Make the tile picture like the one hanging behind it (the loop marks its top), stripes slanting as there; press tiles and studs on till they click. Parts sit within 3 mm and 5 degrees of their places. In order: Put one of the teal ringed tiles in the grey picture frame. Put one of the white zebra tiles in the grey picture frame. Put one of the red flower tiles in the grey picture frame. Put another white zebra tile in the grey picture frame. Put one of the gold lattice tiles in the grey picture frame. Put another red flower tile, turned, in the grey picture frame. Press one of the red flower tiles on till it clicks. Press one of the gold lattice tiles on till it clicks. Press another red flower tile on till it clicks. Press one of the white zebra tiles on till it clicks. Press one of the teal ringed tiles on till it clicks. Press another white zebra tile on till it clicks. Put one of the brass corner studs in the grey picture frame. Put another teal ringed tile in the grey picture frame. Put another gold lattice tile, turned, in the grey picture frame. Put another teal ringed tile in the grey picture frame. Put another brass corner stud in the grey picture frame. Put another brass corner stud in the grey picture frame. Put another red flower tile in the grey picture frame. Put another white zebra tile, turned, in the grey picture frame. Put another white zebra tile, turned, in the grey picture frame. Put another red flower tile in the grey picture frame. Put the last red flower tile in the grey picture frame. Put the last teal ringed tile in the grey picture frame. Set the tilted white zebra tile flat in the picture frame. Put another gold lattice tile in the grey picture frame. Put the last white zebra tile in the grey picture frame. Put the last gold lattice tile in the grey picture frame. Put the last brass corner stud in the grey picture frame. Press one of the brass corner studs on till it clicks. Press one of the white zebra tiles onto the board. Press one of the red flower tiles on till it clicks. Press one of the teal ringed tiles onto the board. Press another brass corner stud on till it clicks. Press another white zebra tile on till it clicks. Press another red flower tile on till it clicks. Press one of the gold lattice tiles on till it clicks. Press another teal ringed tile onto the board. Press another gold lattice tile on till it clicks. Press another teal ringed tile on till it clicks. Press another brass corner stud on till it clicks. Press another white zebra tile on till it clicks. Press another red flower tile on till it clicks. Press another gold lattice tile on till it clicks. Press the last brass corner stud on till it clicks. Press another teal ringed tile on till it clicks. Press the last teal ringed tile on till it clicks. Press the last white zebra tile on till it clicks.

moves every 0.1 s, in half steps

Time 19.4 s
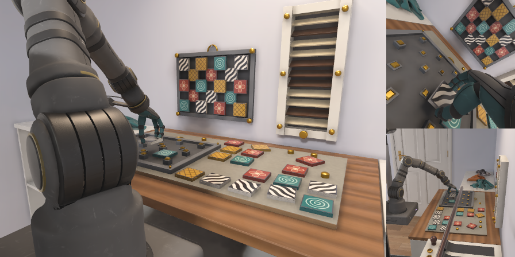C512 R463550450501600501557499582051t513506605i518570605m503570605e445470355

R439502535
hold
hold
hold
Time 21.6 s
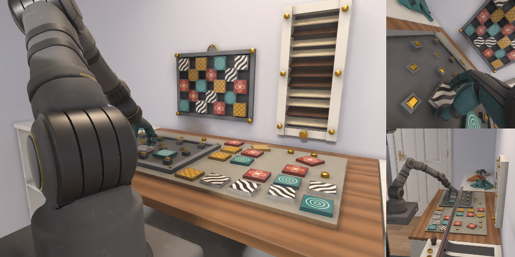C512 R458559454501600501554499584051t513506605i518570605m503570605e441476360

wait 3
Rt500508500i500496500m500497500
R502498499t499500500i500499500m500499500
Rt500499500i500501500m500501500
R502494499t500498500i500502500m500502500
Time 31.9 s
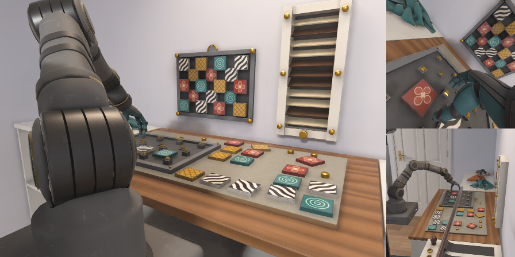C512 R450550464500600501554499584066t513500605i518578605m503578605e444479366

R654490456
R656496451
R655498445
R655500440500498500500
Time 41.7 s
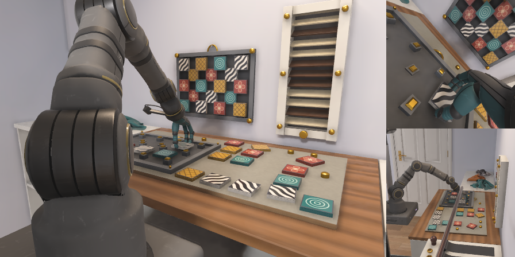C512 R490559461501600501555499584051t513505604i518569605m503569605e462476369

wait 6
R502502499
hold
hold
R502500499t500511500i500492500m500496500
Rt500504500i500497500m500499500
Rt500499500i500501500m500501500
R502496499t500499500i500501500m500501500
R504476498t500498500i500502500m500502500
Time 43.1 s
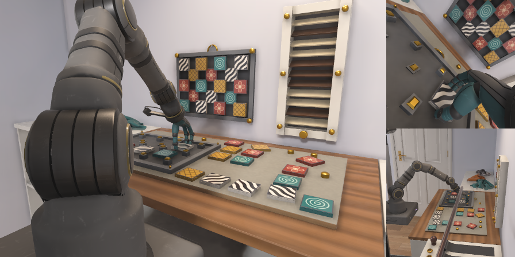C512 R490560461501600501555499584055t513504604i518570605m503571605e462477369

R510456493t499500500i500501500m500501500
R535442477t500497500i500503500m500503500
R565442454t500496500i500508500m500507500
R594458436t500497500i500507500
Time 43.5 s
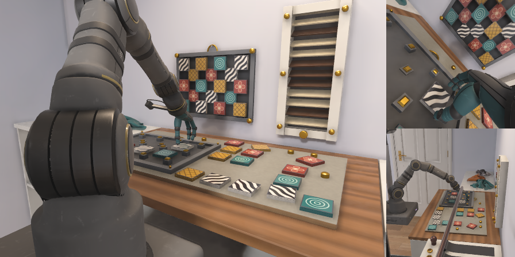C512 R493553458501600501555499584060t513501604i518574605m503574605e464473365

R610476424
R618494418
R616506419
R602518430
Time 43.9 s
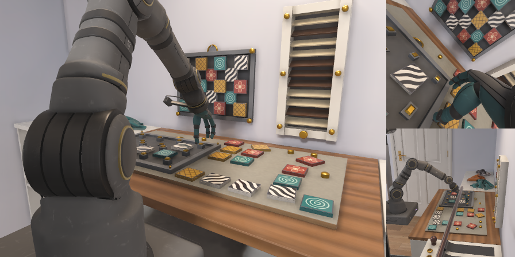C512 R510551447501600501555499584066t512500604i518578605m503578605e472468358

R580524445
R552522465
hold
hold
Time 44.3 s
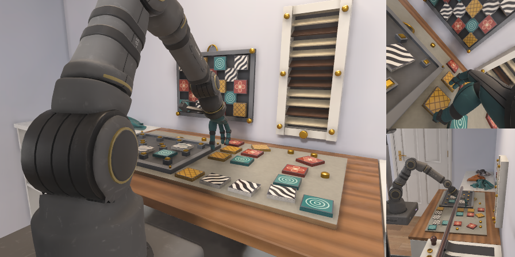C512 R520554441501600501555499584066t512500604i518578605m503578605e477467356

hold
hold
hold
R500516500
R500534500
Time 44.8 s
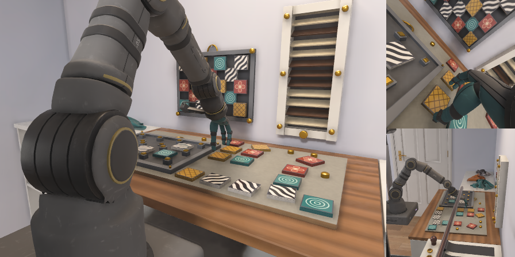C512 R520554440501600501555499584066t512500604i518578605m503578605e478467356

R500546500
R501546502t500504500i500497500m501497500
R500534500t500506500i500495500m501495500
R500520500i500495500
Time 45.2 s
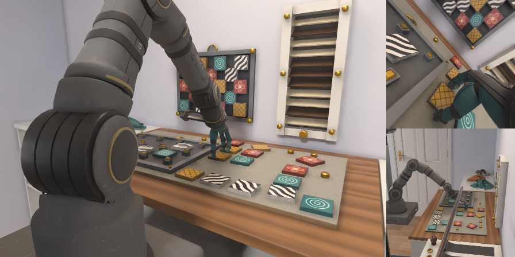C512 R520561440501600501555499584061t513502604i518576605m504576605e478470359

R502510499t500506500i500495500m500495500
Rt500505500i500495500m500495500
Rt500505500i500495500m500495500
Rt500501500i500499500m500495500
Rm500495500
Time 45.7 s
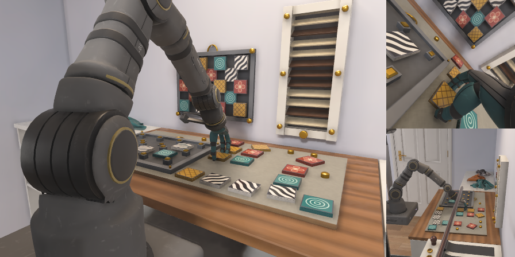C512 R520562440501600501555499584054t513505604i518571605m504571605e478470360

Rm499500500
Rt500507500i500496500m500499500
Rt500513500i499492500m500497500
Rt501516499i499490499m500495499
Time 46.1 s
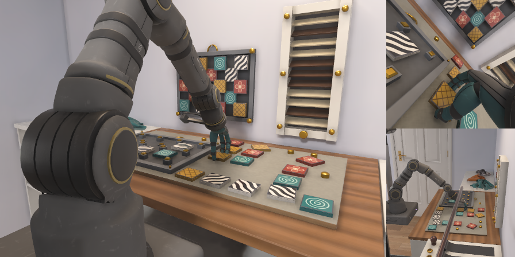C512 R520562440501600501555499584053t513505604i518570605m504571605e478470360

hold
Rt501516499i500491499m500495499
hold
R500498500
R500478500
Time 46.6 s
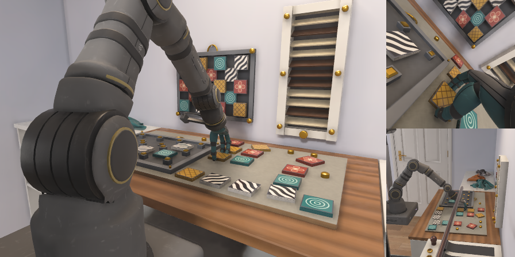C512 R520562440501600501555499584052t513506604i518569605m504570605e478470360

R495454504
R474432519
R445426537
R414442556
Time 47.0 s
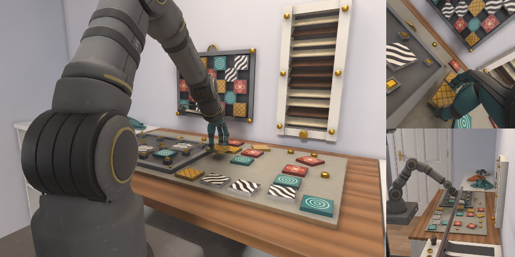C512 R517554442501600501555499584051t513506604i518570605m504570605e476468357

R391464569
R379484577
R375494581
R373500582
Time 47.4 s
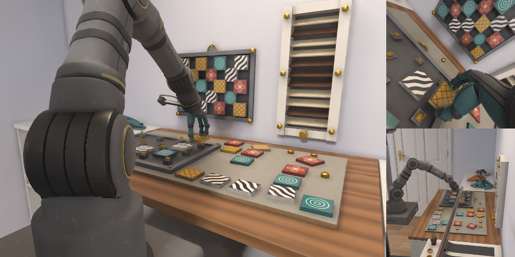C512 R501550453501600501555499584051t513506604i518570605m504570605e468470361

R373500582
R372502580
R372502580
R372502580
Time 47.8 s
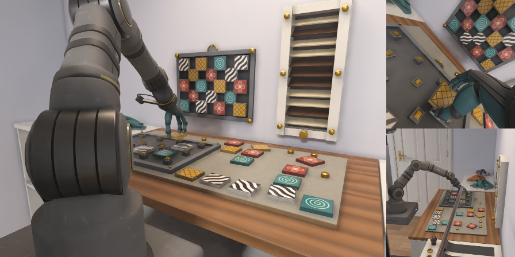C512 R482550465501600501555499584051t513506604i518570605m504570605e459476368

R373502582
R373500582
R376500580
R391500569
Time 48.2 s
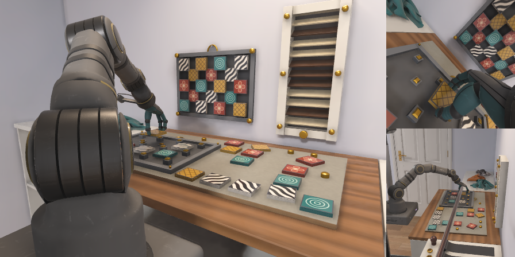C512 R463551477501600500555499584051t513506604i518570605m504570605e453488377

R413500554
R444500535
Rt500516499
hold
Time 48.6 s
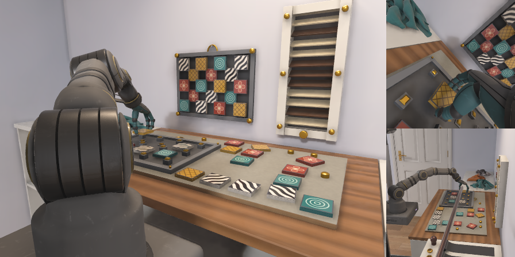C512 R451551484501600500555499584051t513506604i518570605m504570605e451501382

hold
hold
hold
R500512504
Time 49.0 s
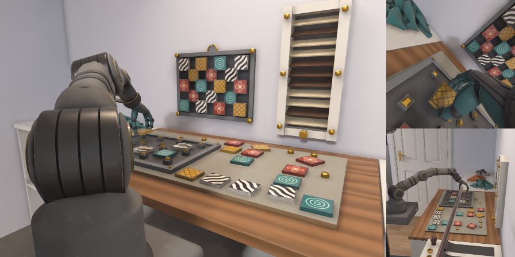C512 R451551484501600501555499584051t512506604i518570605m504570605e451502383

R498526510
R497540512
R498544510
R500540504
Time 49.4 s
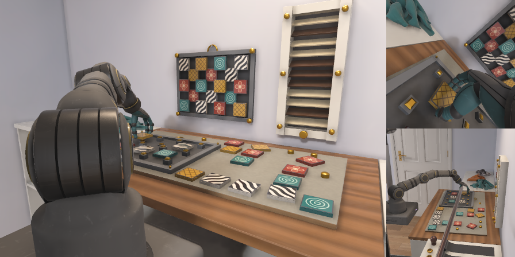C512 R450557486501600501555499584051t512506604i518570605m504570605e451507384

R501532502
hold
hold
hold
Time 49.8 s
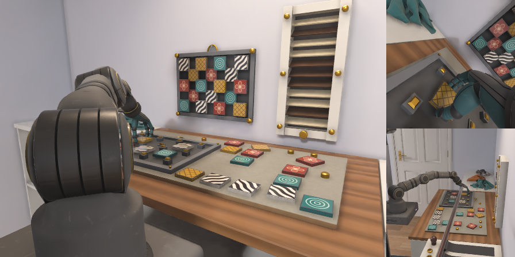C512 R450560486501600501555499584053t512505604i518571605m504571605e451509385

hold
Rt500508500i500495500m500498500
Rt501500500i500499500m500499500
Rt500499500i500501500m500501500
R502496499t500498500i500502500m500502500
R505474496498502501500t500498500i500502500m500503500
R514450491t499500500i500501500m500501500
R546438476500506500500t500495500i500506500m500506500
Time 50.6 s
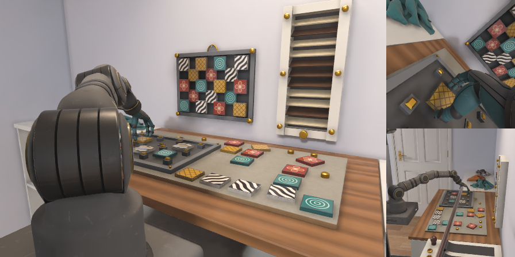C512 R451556486501600500555499583057t512504604i518572605m504573605e451508385

R582442459500510500500t500496500i500506500
R616460446500514500500t501497500
R636476436500516500500
R644490435500516500500
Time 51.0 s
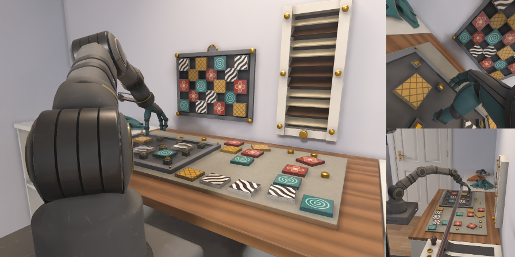C512 R467550479501600501560499580066t512500604i518578605m503578605e454492379

R647496433500516500500
R650500434500516500500
R650500434500516500500
R650500434498514501500
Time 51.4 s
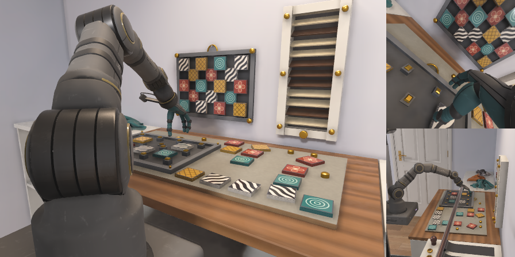C512 R489550470501600501567499575066t513500604i518578605m503578605e460482374

R648500435500516500500
R650500434500516500500
R648500435500516500500
R648500435500516500500
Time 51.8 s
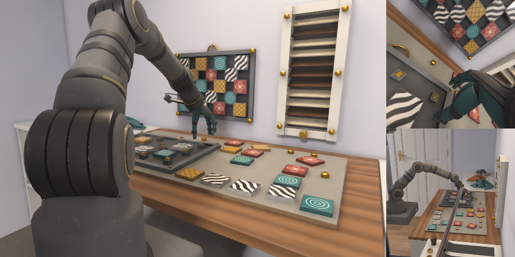C512 R510550460500600501572499569066t513500604i518578605m503578605e467478370

R648498435500516500500
R648500435500516500500
R648500435500516500500
R648500435500516500500
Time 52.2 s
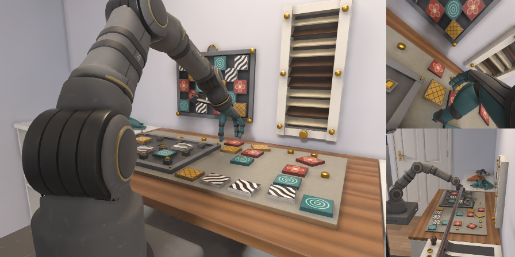C512 R532550451500600501578499563066t513500604i518578605m503578605e476476368

R648500435500514500500
R648500435500514500500
R650500434499516498500
R648500435500516500500
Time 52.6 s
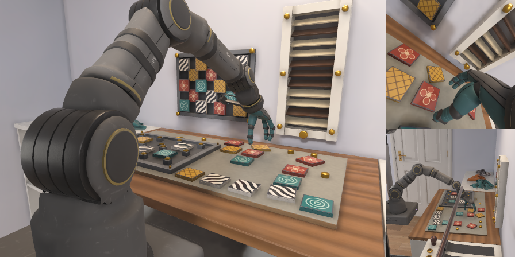C512 R554550441500600500582499557066t513500604i518578605m503578605e486478366

R649500437500516500500
R647502436500516500500
R643508437500516500500
R622518445499514498500
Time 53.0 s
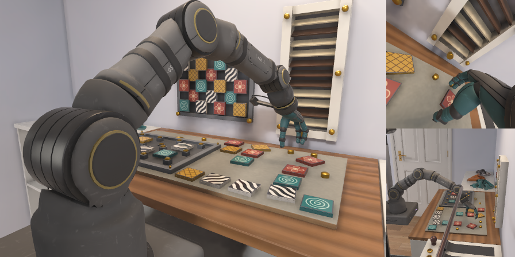C512 R576551432500600500587500550066t513500604i518578605m503578605e497483365

R599526456
R562522473500506500500
R534514484
R514506493502502499500
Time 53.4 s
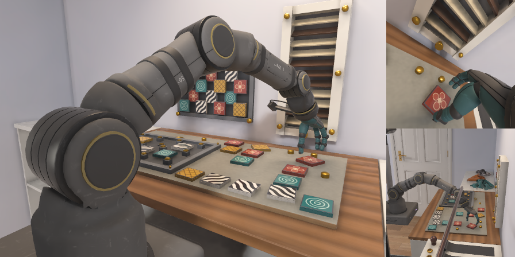C512 R585554428500600500588500547066t513500604i518578605m503578605e505489365

hold
R502500499
hold
R498502501
R498516501
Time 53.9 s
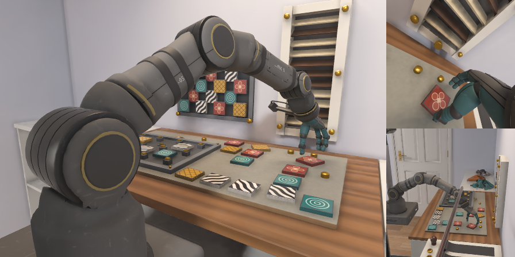C512 R586554428501600500588499547066t513500604i518578605m503578605e505489365

R497532504
R499542503
R499544503t500503500i500497500m500497500
R500534500t500505500i500494500m500495500
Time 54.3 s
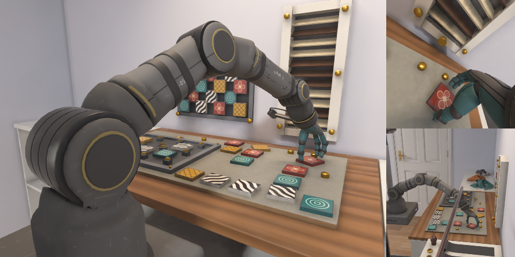C512 R586560428501600500588499547063t513501604i518577605m504577605e505491366

R500522500t500505500m500495500
Rt500505500i500494500m500495500
Rt500505500i500494500m500495500
Rt500505500i500494500m500495500
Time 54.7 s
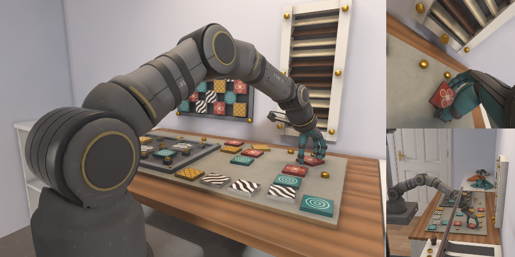C512 R586562428501600501588499547054t513505604i518571605m504572605e505492366

Rt500501500i500501500m500495500
Ri500501500m500495500
Ri500499500m500500501
Rt500507500i500495500m500499500
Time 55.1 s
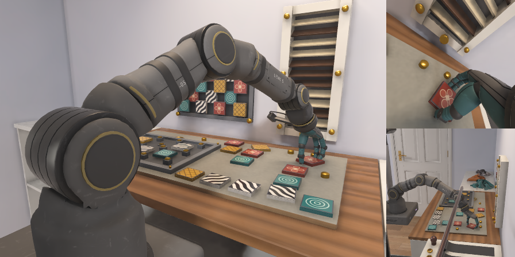C512 R586562428501600501588499547054t513504604i518571605m504571605e505492366

Rt501513500i500492500m500497500
Rt501516499i499490499m500495499
hold
Rt501515499m500494499
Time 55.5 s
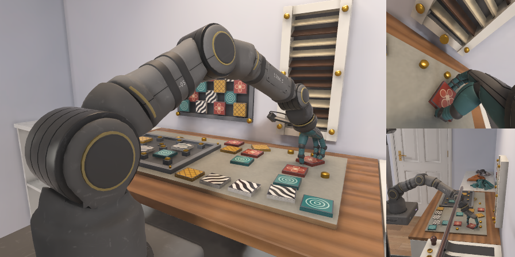C512 R586562428501600500588499547052t513506604i517569605m503570605e505492366

Ri500490499
R500498500
R498476501
R492450502500498500500
R463430515500494500500
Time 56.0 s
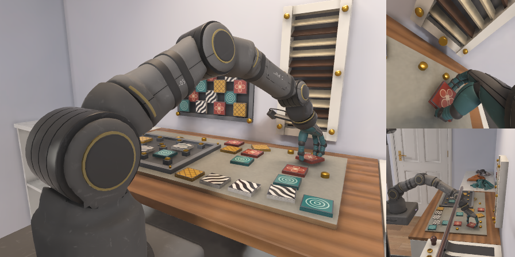C512 R585558429501600500588499547051t513506604i518569605m503570605e505491366

R429424527500488500500
R392444542500484500500
R369466551500482500500
R356486556500482500500
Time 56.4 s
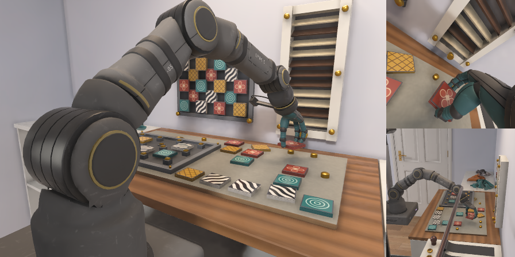C512 R570550434501600501584499554051t513506604i518569605m503570605e497482365

R353494558500482500500
R350498557498482501500
R348500558498482501500
R350500557498482501500
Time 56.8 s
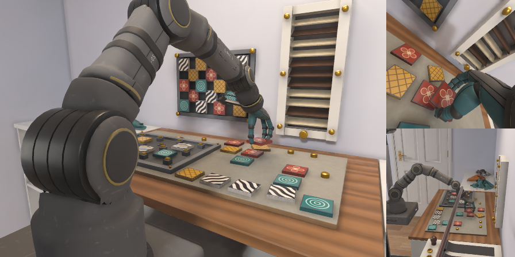C512 R548550443501600500579499561051t513506604i518569605m503570605e486477366

R350502557501482502500
R351500559501482502500
R351500559501480502500
R349500560500480500500
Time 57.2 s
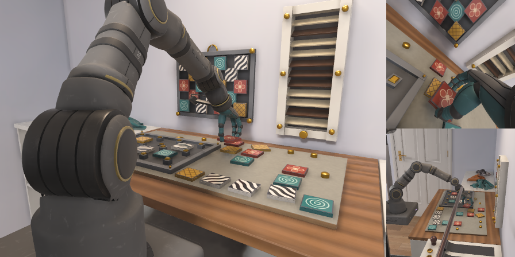C512 R526550452501600501573499568051t513506604i518569605m503570605e476475367

R350500557500480500500
R350500557500482500500
R350500557501482502500
R351500559501482502500
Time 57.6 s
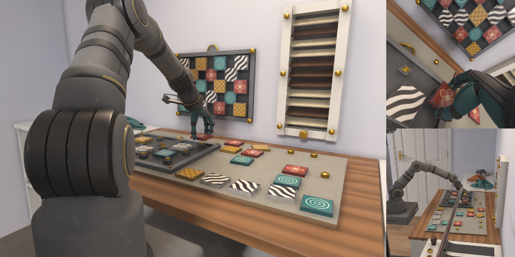C512 R503550460501600501566499575051t513506604i518569605m503570605e467475368

R350502557501482502500
R351502559500482500500
R354500556500482500500
R371500550500484500500t500515499
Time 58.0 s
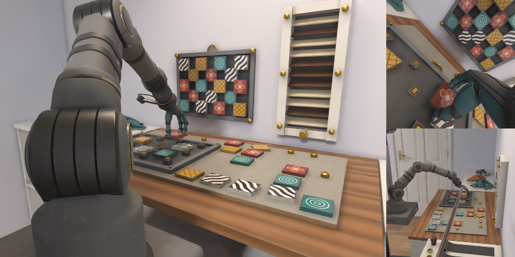C512 R481551469501600500559499581051t513506604i518569605m503570605e460479371

R395500540500486500500
R432500525
hold
hold
